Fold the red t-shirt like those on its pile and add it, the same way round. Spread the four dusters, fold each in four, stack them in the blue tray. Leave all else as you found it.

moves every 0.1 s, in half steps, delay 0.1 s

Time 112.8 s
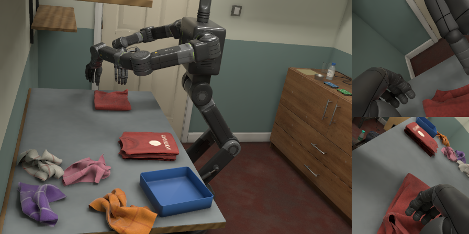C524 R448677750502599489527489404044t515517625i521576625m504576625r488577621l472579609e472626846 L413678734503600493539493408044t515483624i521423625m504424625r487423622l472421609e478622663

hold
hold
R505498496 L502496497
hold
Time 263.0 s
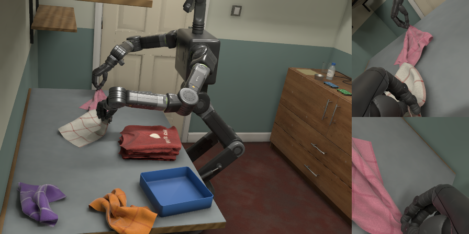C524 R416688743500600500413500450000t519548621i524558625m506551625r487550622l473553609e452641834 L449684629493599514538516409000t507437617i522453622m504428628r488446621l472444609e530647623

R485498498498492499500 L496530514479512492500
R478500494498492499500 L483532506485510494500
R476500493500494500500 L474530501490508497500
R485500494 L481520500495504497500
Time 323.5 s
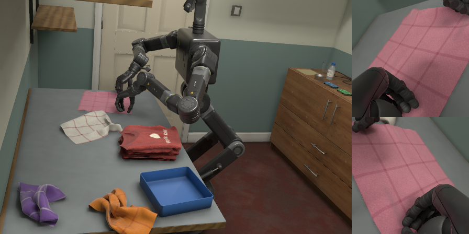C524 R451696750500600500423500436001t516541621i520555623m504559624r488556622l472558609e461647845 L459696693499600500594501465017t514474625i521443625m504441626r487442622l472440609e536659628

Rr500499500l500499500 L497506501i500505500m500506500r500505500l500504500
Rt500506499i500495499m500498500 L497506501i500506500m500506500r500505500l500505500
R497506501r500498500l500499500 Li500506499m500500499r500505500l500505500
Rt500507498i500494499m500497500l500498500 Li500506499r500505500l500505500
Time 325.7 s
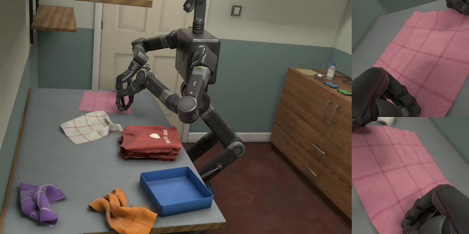C524 R450694750500600500423500436000t515545621i521553624m504554624r488552622l472553609e460647845 L458694693499600500594501465003t515463622i521446625m504444625r487444623l471442610e535659628

Rm500498499 L504498505i499487500m500489500r501492499
Ri499492498r500499500l501499500 L504498505r500495499l501494499
Rt500496503i500499501m500498501r500496500l501496500 L503498502
Ri500498501
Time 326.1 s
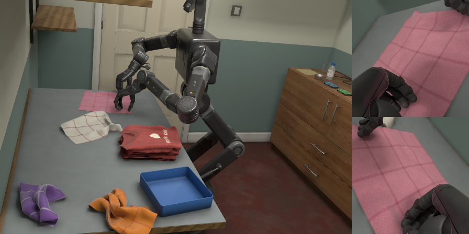C524 R450694750500600500423500436000t515545621i521553625m504553624r488551622l472553609e460646845 L459694694499600500594501465033t515477624i521430626m504430625r487431621l472428610e535659628

Ri500497500m500498501r500501500l500501500 L502498501
R502498501500502500500t501492501i500506499m500507500r500510500l500510500 Lt500502501i500498500m500498500r500498500l500499500
R501498503500506500500t501487500i500509499m500513500r500515500l499516500 L500498500500496500500l500499500
R500498504500510500500t501483501i500517500m500513500r500518500l499518500 L500498500500494500500t500501500
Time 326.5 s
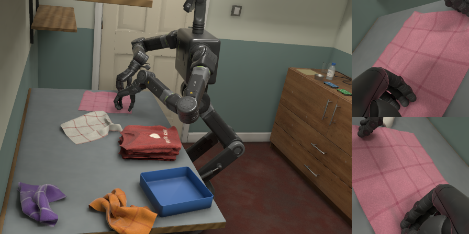C524 R450694750500600500422500437002t515538624i521554625m504555625r488554622l472556609e460647844 L459694694499600500594501465035t515478624i521428626m504428626r487428621l472425609e535659628

R500498504500510500500t500485501i500516501m500515501r500511500l500516500 L502498501500492500500
R500498504500512500500t500490500r500510500 L502498501500492500500
R501498505500512500500i500505500r500507500 L503498499500492500500
R501498505499512502500r500505500 L501498498500492500500
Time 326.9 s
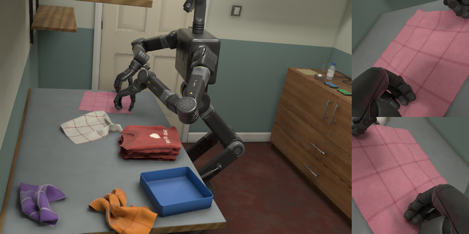C524 R450693750500600500418500442034t515522625i521571626m504571626r487568622l472574610e460647844 L459693694499600500595501470037t515479624i521427626m504427626r487427621l472425609e535660629

R500498504499512502500 L501498498500492500500
R501498503500512500500 L502498501500492500500
R501498503500512500500 L502498501500492500500
R501498503502510501500 L502498501500494500500
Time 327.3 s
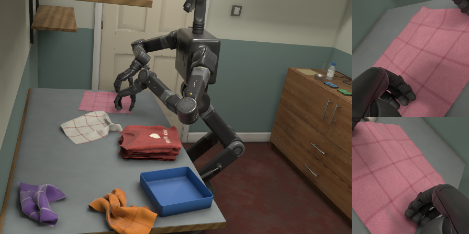C524 R450693751500600499413499451037t515521624i521573625m504573626r487573622l472575610e460649842 L460693694499600501597501476037t515479624i521427626m504427626r487427621l472425609e535661629

R501500503 L500498500500496500500
hold
hold
R499502502 L502500501
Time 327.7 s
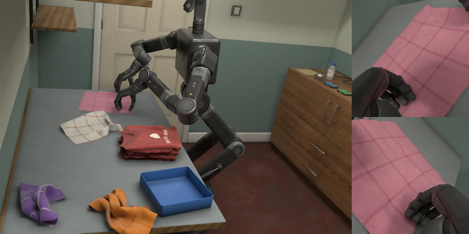C524 R450693752499600500411499454037t515521624i521573625m504573626r487573622l472575610e460650842 L460693694499600501598501479037t515479624i521427626m504427626r487427621l472425609e535661630

R500506500 L502506501
R502508501 L502508501
hold
hold
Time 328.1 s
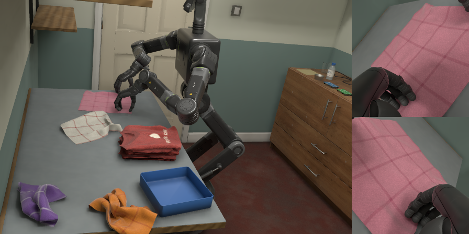C524 R450695752500600500411500454037t515521624i521573625m504573626r487573622l472575610e460650842 L460695694500600501598501479037t515479624i521427626m504427626r487427621l472425609e535661630

hold
R500500500 L500500500
R500502500 L500504500
R500506500 L500506500
R502506501 L502506501
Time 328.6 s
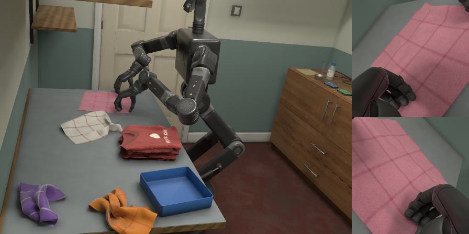C524 R450695752499600500411499454037t515521624i521573625m504573626r487573622l472575610e460651842 L460696694499600501598501479037t515479624i521427626m504427626r487427621l472425609e535662630

R502506501 L502506501
R502508501 L502508501
hold
hold
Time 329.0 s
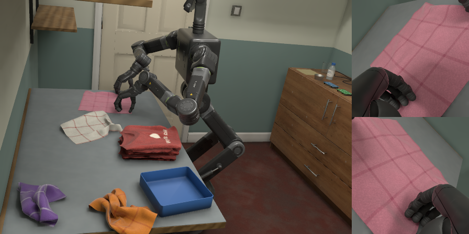C524 R450696751499600500411499454037t515521624i521573625m504573625r487573622l472575610e461651842 L460696694499600500598501479037t514479624i521427626m504427625r487427621l472425609e536662630

Rt500500501m500499500 Lt501501501
Li501500500
Li501500499
Lt502501500m501500500
R499508502
Rt501502500i500499500m500498500r500498500 Lt502499500m500501500r500501500l500501500
Rt500506500i500495500m500495500r500495500l500496500 Lt501496500i500503501m500505500r500505500l500505500
R500506500m500495500r500495500
Ri500495500m500494500r500495500l500496500 Lt501495500i500504500m500505500r500504500l500505500
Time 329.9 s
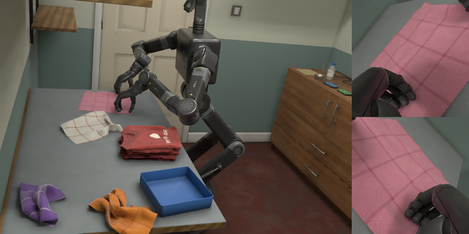C524 R450696751499600500412499453034t515521625i521570625m504571626r487570622l472573610e461651842 L460696694499600500598501479035t514478624i521429625m504428626r487430621l472428609e535662630

R499506502t501501500i500495500m500494500r500494500l500495500 Li500506500m500506500r500504500l500505500
Rt501501499i500495500m500494500l500495500 L499506502t501494500m500506500r500504500l500505500
Ri500495500m500494500r500494500l500495500 Lt501499500i500505500m500501500r500504500l500505500
Ri500494500m500494500r500494500l500494500 L502508501i500506500m500501499r500504500l500506500
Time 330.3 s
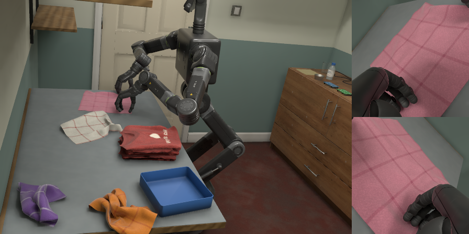C524 R450696751499600500412499453028t514522625i521564626m504565626r487564622l472567610e461651842 L459696694499600500598501479029t514477625i521435626m504431626r487435621l472434609e535662630

Ri500494500m500494500r500494500l500494500 Li500506500r500504500l500506500
Ri500494500m500499499r500494500l500494500 Li500506500r500504500l500506500
Ri500494500r500494500l501494500 L502506501i499507499r500505500l501506500
R502508504i500494500r500494500l501494500 Lt501497500i499503499r500503500l500502500
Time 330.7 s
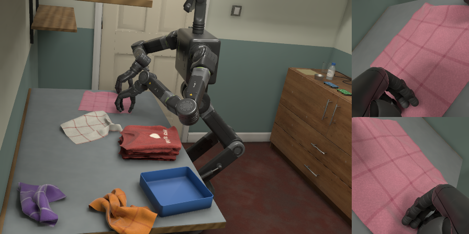C524 R450696751499600500412499453022t515523624i521558626m504563626r487556622l472560610e461651842 L459696694499600501598501479027t514477625i522439626m504432625r487440621l472441609e535662630

Ri500493499r500494500l500494500 Lt501488498i499507498m500503500l500498500
Rt501508499i499494498m500498500r500499500l500498500 Lt503479495i499511496m500505499
R503508502t501516497i499490496m500495499l500499499 Lt503475493i500512496m500506498r500501500l500498500
Rt502523494i499486494m500493498r500501500 L500506500i500509497m500506498r500502500l500501500
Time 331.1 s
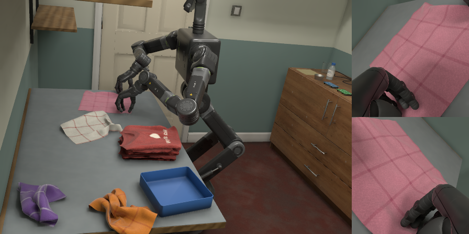C524 R450696751498600499411498454020t515524624i521556627m504562625r487551622l472554610e461651842 L460696694499600501598501479017t514471624i520446624m504433625r487442621l472441609e535662630

Rt502519495i499486495m500493498r500499500l500498500 Lm500506499r500502500l500502500
Ri499489496m500495499r500497500l500497500 L503504499i499506498r500502500l500502500
R502498501500500500500t501513496i499488496m500496499 L502498501500500500500t500508504i500498502m500499502r500503500l501504500
Rt501514495i499486495m500495499r500497499l500497500 Lt500506504i500500502m500502502r500505500l501506500
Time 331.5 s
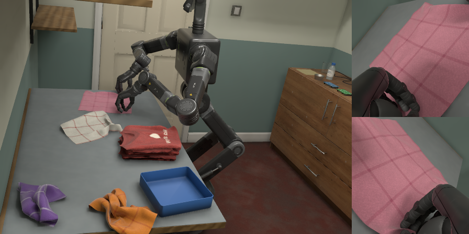C524 R450696751499600499411499454001t516537622i521551625m504555624r487550622l472552609e461651842 L459696694499600501598501478000t515458620i521449624m504439624r487444621l472442609e535662630

Rt501515495m500495499r500497499l500497500 Lt500503503i501501501m500503501r500505500l500506500
Rt501516494i497486494m500495499 Lt500498501i500503500m500504500r500505500l500506500
Rt501518494m500494498 Lt500496501i500504499m500505500r500505500
Lt500495500m500505500
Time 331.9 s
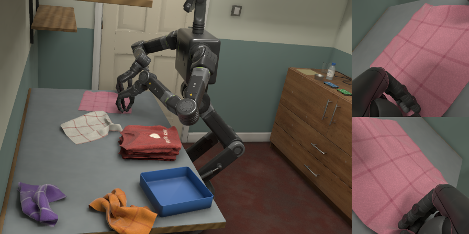C524 R450696751499600499411498454000t516536623i526548625m504554624r487547621l472549609e461651842 L459696694499600501598501478003t515463624i521450625m504441625r487450622l472450610e535662630

Lt500494500m500505500
Rt502518493m501493498 Lt500493499m500505500
L500500500t500492499m500505500
Rt502518493 L498494499t500492499m500505500
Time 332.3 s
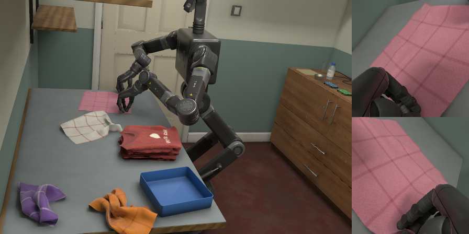C524 R450696751499600499411498454000t515537623i526547625m504553625r487547621l472549609e461651842 L460696694499600501598501478000t515461625i521450625m504447625r487453622l472451610e535662630

Rt503519493 L498488499t500500499i500493501m500497500r500492500l500492500
L500488500501500505500t501508499i500490500m500490500r500490500l499487500
L502492501501500510500t501514499i500486500m500488500r500483500l500483500
L503496502503500511500t500519499i500485499m500485499r500482501l500484500
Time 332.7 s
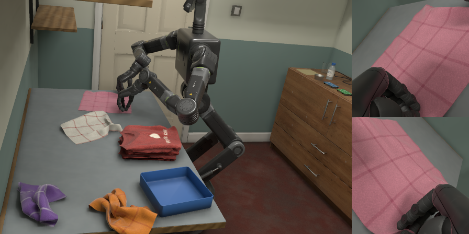C524 R450696751499600499411499454000t515537623i526547625m504553625r487547621l472549609e461651842 L459694694497600501598503479004t515462625i521443626m504443625r487445621l472442610e536662630

L502496501503500511500i500487500m500487500r501488500
L503498499501500510500r500491500l500491499
L503496499501500510500t500503500
L502496501503500511500r500497500
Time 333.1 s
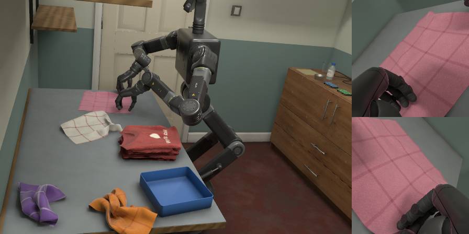C524 R450696751499600499411499454000t515537623i526547625m504553625r487547621l472549609e461651842 L460693694489599502597511479035t515478624i521428626m504429625r487429622l472427609e540661629

L502496501503500511500
L500496500503500511500
L500498500501500510500
L502504501
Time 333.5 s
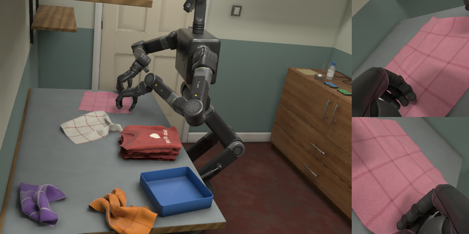C524 R450696751499600499411499454000t515537623i526547625m504553625r487547621l472549609e461651842 L459693694482598504596519479036t515479624i521428626m504428625r488428622l472425609e544661628

L502508501
L500506500
hold
hold
